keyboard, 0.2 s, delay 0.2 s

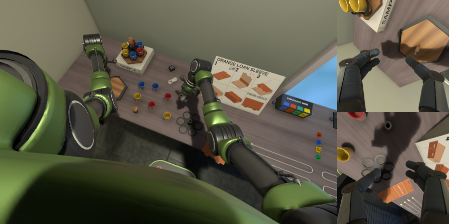R 130 820 444, 17 98 8, 79 -19 58, 53, tips 0 -35 145, 12 35 146, -12 35 146. L -386 798 640, -16 88 46, 6 47 -88, 56, tips 0 36 146, 12 -36 147, -12 -36 147. Base. Camera 1815, 0 92 39, 100 0 0

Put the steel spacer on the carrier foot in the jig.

R> d2 f1 s9 e5 z5 L> d46 f4 w6 i1 q5 l3
